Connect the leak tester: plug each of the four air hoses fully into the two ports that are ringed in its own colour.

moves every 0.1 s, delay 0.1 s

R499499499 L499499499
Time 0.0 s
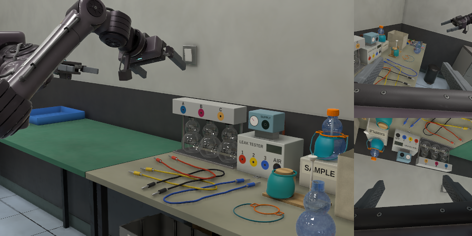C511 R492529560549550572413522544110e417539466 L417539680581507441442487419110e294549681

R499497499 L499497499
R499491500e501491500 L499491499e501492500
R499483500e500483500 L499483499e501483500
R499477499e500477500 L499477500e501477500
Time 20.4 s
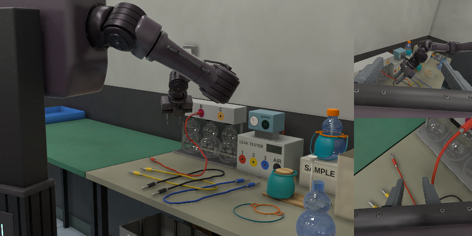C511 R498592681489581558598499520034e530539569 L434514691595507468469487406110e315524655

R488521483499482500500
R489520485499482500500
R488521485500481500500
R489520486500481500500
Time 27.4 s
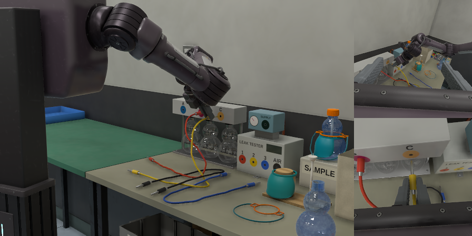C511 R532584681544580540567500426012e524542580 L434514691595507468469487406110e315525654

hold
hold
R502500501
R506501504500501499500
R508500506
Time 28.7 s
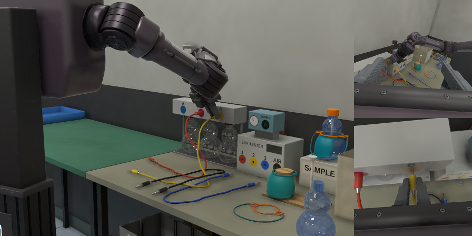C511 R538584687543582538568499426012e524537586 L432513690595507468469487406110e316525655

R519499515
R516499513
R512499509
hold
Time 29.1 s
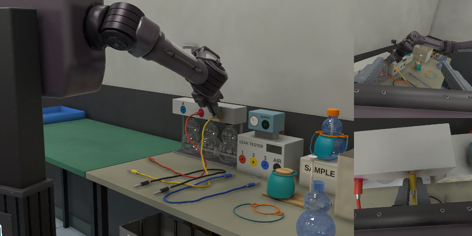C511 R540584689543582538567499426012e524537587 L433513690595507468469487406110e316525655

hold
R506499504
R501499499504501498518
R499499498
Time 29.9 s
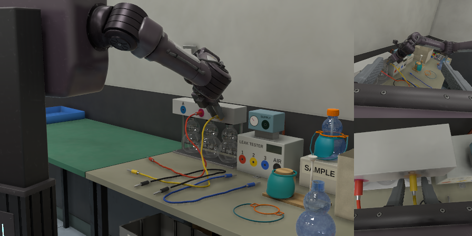C511 R540584689544580540567500426030e525538584 L434514692595507468469487406110e315524655

hold
hold
hold
hold
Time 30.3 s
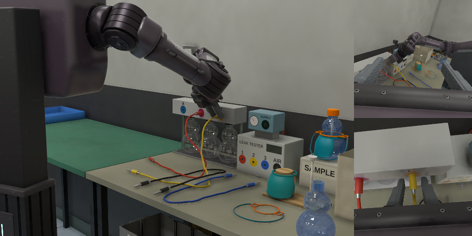C511 R540584689544580540567500426030e525538584 L434514691595507468469486406110e315524654

R495491494
R490483488
R489482478501498500500e504501491
R492487467501497501531
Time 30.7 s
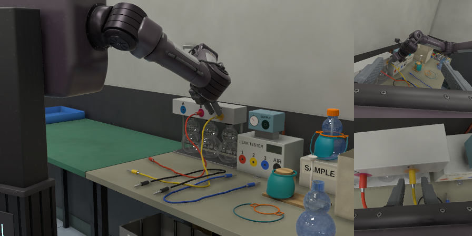C511 R537579684544580541568500427030e526539582 L434514692595507468469486406110e315525654

R498498457501497501500
R503509454501497501500
R506521456500498501500
R506530461499499501500
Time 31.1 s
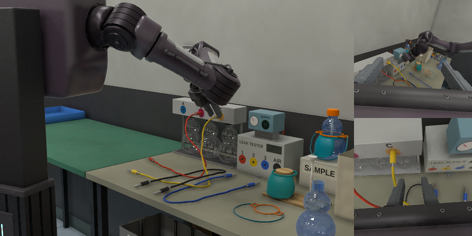C511 R537582666541580544571502430043e531539563 L434514691594507468469487406110e315525655

R506536466
R506539469499500500500
R505541471498499500500
R504541473e502491477
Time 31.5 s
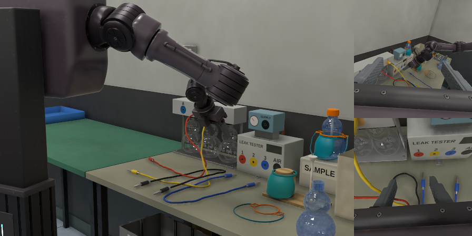C511 R540600652541581542571501430061e533537546 L434514691595507468469486406110e315525655

R503538477e501493483
R503533481500500500500e500497489
R503526487
R503519492
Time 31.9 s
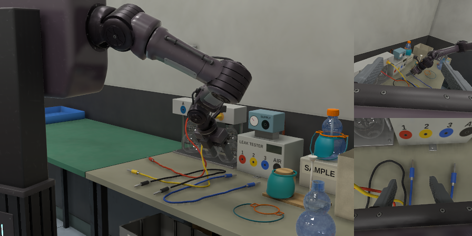C511 R542614644541581542572500430061e533535541 L434514691595507468469486406110e315525655

R501510496500499500500
R500503498
R500499499500500500500
hold
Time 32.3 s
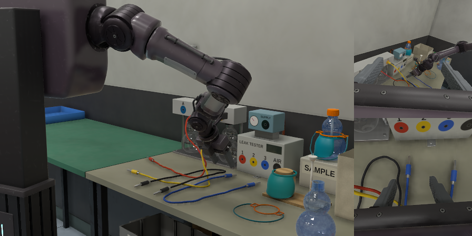C511 R542617643540581542572500431061e533535540 L434514691595507468469486406110e315525655

R500500501500500501475
R503508506497501503500
R507516511494502505500
R509521515493502507500
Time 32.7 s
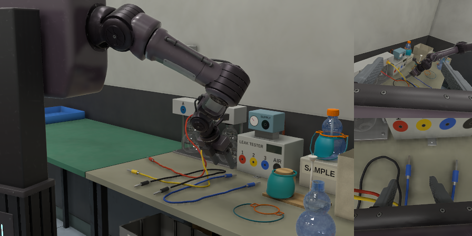C511 R544621646537585538571500430061e531539545 L434514691595507468469487406110e315525655

R509523515493502507500
R508522511496501504500
R506518506
R503510502500500500500
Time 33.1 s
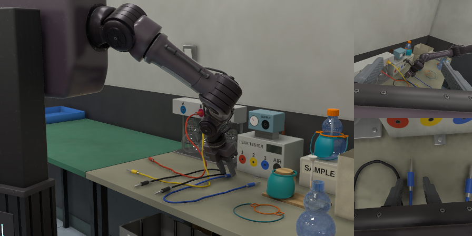C511 R547631651532589531570500429036e528545554 L434514692595507468469486406110e315525655

hold
R501502499500500500464
hold
hold
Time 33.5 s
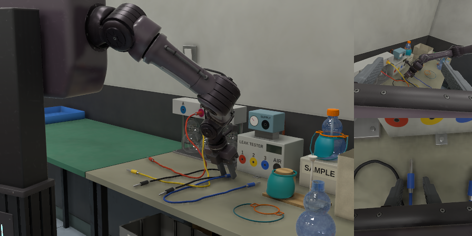C511 R547631651532589532570501429036e528545554 L434514691595507468469486406110e315525655

hold
hold
R500499500
hold
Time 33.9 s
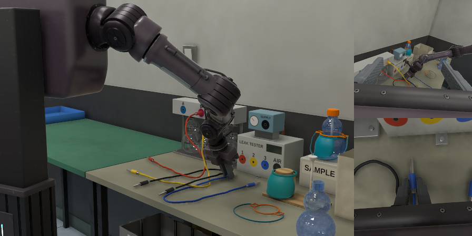C511 R548632651532590531570500429013e528545555 L434514691595507468469486406110e315525655

hold
hold
hold
R500489499
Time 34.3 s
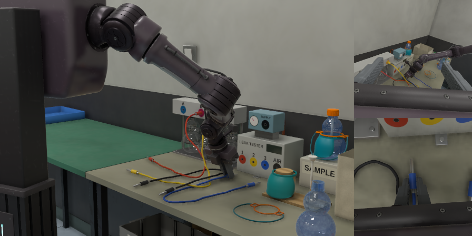C511 R548632651532589531570500429013e528545555 L434514691595507468469487406110e315525655

R502478497501501499500
R509473489503501497500
R517474481504501496500e511480479
R526481475504502496500
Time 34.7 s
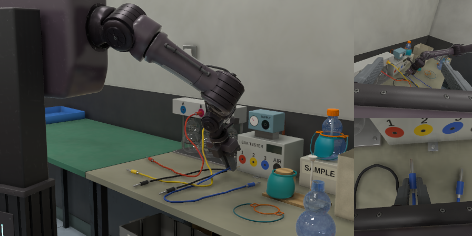C511 R552621647536587534569500428013e531539548 L434514691595507468469486406110e315525655

R531492474503502496500
R531503481502501497500
R528507492
R521506501
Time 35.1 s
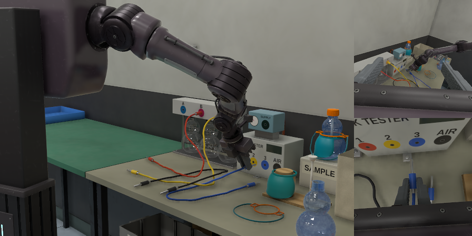C511 R565621640540584536568500426013e533534542 L434514691595507468469487406110e315525655

R513501506501501499500
R505499504
R501499501
hold
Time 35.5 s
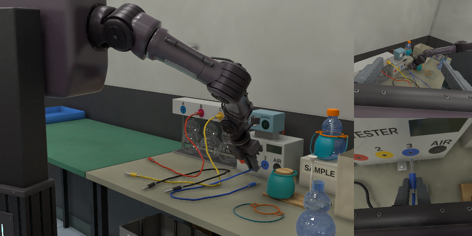C511 R569622642541584536567500426013e533535543 L434514691595507468469486406110e315525655

hold
R503499502500499500500
R506498504500498501500
R507498506
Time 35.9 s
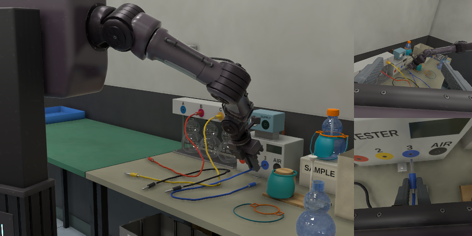C511 R570622643540584537568500427013e533536544 L434514691595507468469486406110e315525655

R508499507
R509499508
R512499510
R512499510
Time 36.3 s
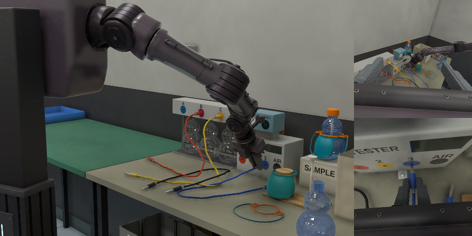C511 R573622646539585537568500427013e533537548 L434514691595507468469487406110e315525655

R514499512
R515499513
R517499515
R519499516
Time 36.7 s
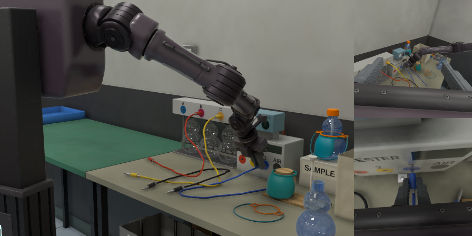C511 R575622647538585535569500427013e532539553 L432513690594507468469487406110e316525655

R518500515
hold
hold
R514499511
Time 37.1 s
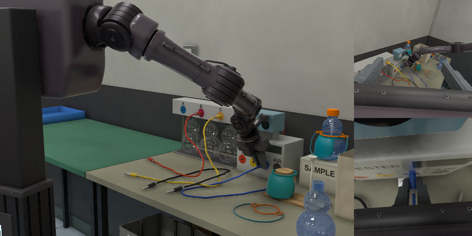C511 R576622649538585535569499427013e532539554 L433513690595507468469487406110e316525655

hold
R512499510
R506499505
R500499500503501498518
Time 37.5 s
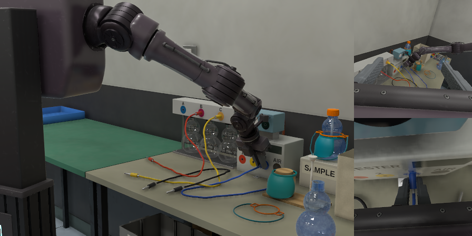C511 R576622649538585536568500427013e532539553 L433514691595507468469487406110e316525655

R499499499
hold
hold
hold
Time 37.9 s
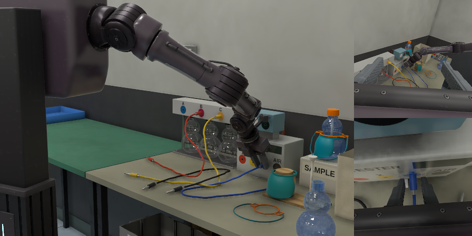C511 R577622649540584537568500427031e532538552 L434514692595507468469486406110e315525655

hold
hold
hold
hold
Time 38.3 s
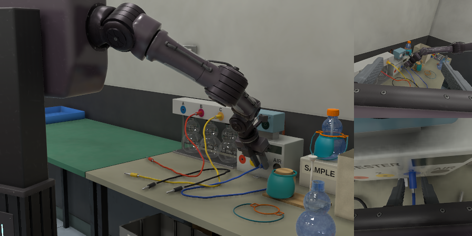C511 R576622649540584537568500427031e532538551 L434514691595507468469487406110e315525655

R495490495
R489480491500499500500e506488489
R481474491500494500500
R471472494500488500504
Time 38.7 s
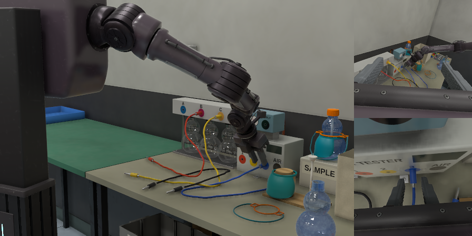C511 R572615646538584539571500429031e534533546 L434514691595507468469486406110e315525655

R461475498500485499500
R454479502500484499500
R450484505500484500500
R449487507500485500500
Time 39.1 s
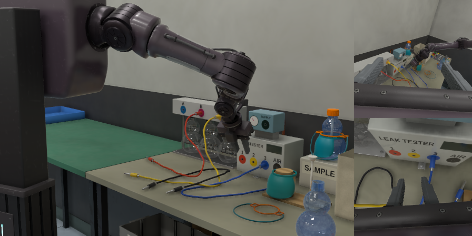C511 R553605647529583547585499448035e536528539 L434514691595507468469486406110e315525655

R448490508500486500500
R447491509500486500500
R447493511500486500500e499507511
R449494514501486500500
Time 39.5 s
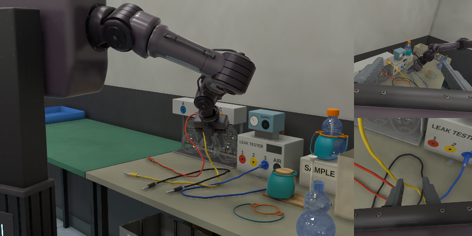C511 R530602651519584552594499467035e535530541 L434514691595507468469486406110e315525655

R450496517501486500500
R451499520501486500500
R452501524501485501500
R455503527501485501500
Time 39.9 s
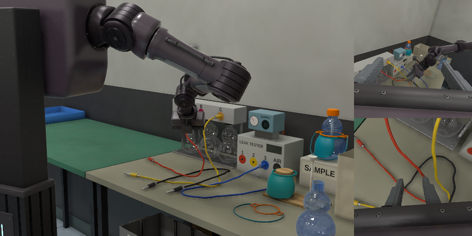C511 R508601660507583556599500488035e533537550 L434514691595507468469486406110e315525655

R458505531502484500500
R461508534502484500500
R466511537502484501500e487513538
R470514539503483501500e486509539
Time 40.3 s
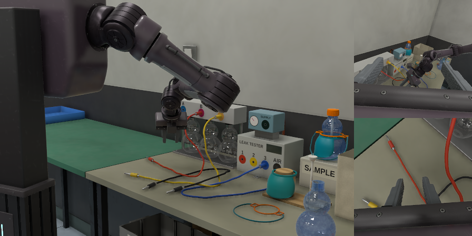C511 R491605676493581558599500513035e527545565 L434514691595507468469486406110e315525655

R476517540503483501500
R480518539503484501500
R485518533502485501500
R490517526502487501500
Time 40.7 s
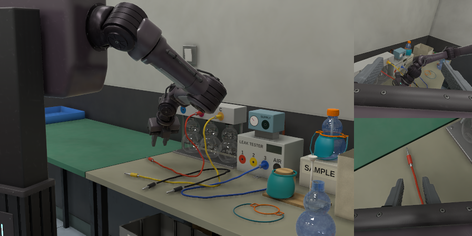C511 R481613693477579557593500537035e520547581 L434514692595507468469486406110e315525655

R494514517502490500500
R497510509501493500500
R499504503
R500500500
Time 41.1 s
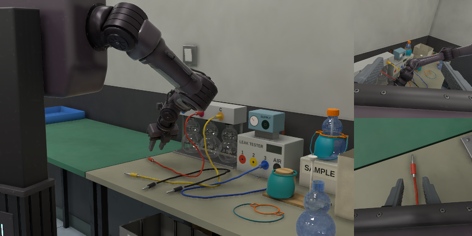C511 R479618698471578555588500547035e516547588 L434514691595507468469486406110e315525654

hold
hold
R497508505
R494518512501500500500
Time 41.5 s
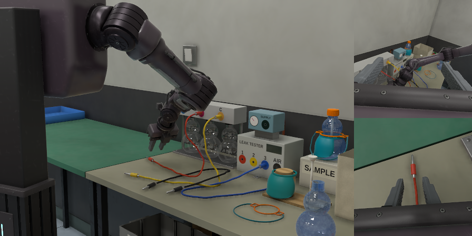C511 R479619699471578555588500547035e514548589 L434514691595507468469487406110e315525655

R492523516
R492522516
R492519513
R494515509
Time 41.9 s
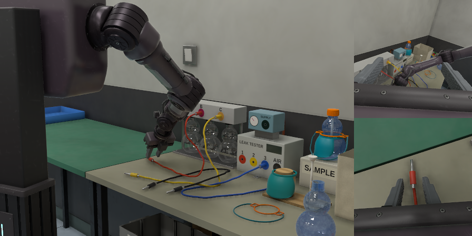C511 R475629707470578555588500547035e505549597 L434514692595507468469486406110e315525655

R498507504
R500501500
hold
R500499498500499500466
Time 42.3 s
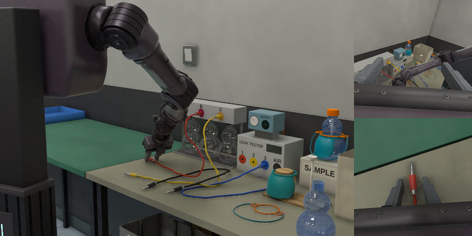C511 R474631708471578555588500547035e503549599 L434514691595507468469486406110e315525655

hold
hold
hold
hold
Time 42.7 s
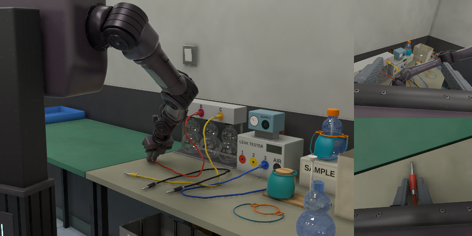C511 R474632708470578555588500548013e503549600 L434514691595507468469486406110e315525655

hold
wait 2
R501487498500502500500
R502474498500504500500
R504464494500507501500
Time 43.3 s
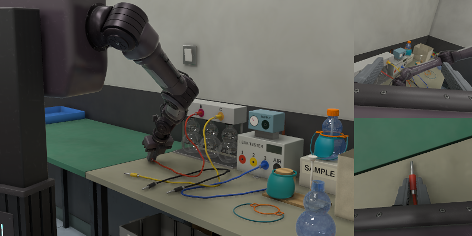C511 R475628708471578556589500546012e506549598 L434514692595507468469486406110e315525655

R506457488499510502500e522496483
R511454481499512501500e524495479
R514455477499513501500e522495477
R517459472499513501500
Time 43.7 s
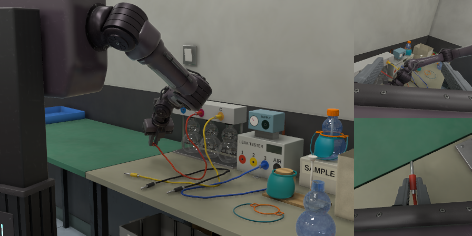C511 R478610702479578559595501531012e516547587 L434514691595507468469486406110e315524654

R521461468499513501500
R524466464499513501500
R526471462500513500500
R529476460500514500500
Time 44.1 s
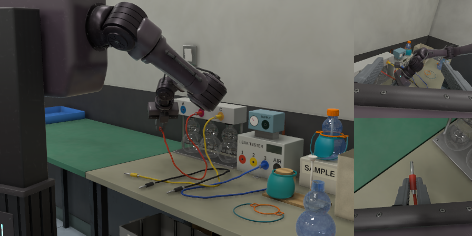C511 R487593688491579561599503512012e525545573 L434514691595507468469486406110e315524654

R531481459500514501500
R533487459501514501500
R535492458501515500500e515483460
R537498459501515500500e513479459
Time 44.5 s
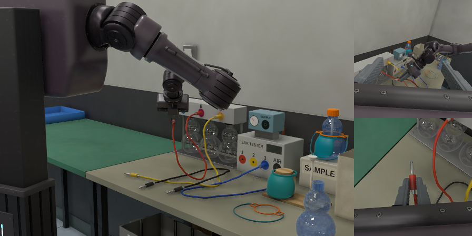C511 R501586671503578563599503490012e532539556 L434514691595507468469486406110e315525655

R538503461501515501500e510478459
R539511464501516502500e506478462
R540518467501517501500
R540525474502517501500
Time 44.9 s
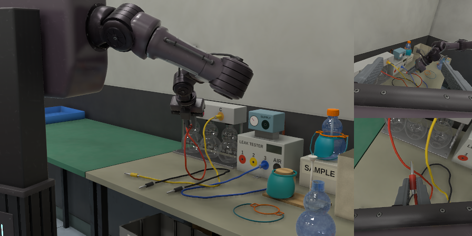C511 R518589655517577561594505467012e535529538 L434514691595507468469487406110e315525655

R539532480502516502500
R537537490502516503500
R534540499502516503500
R530541509502515504500
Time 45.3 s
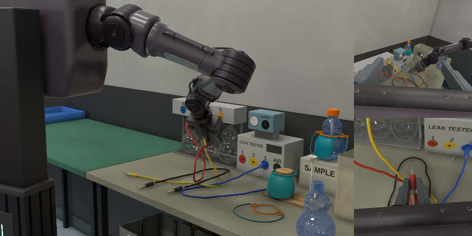C511 R535603648529576557583510445012e533531535 L434514691595507468469486406110e315525655

R527538516503514504500
R523529521502512503500
R520521522501510503500
R516510518501506502500e495513523
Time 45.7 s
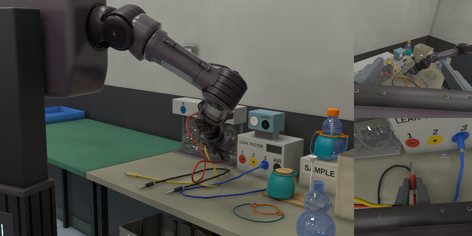C511 R547619656536577553569516430012e528543545 L434514691595507468469486406110e315525655

R512503512501503500500
R506499506
hold
hold
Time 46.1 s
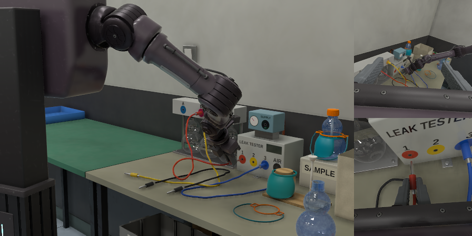C511 R551621661538577552566517427012e528545548 L434514691595507468469486406110e315525655

R500499499
hold
hold
hold
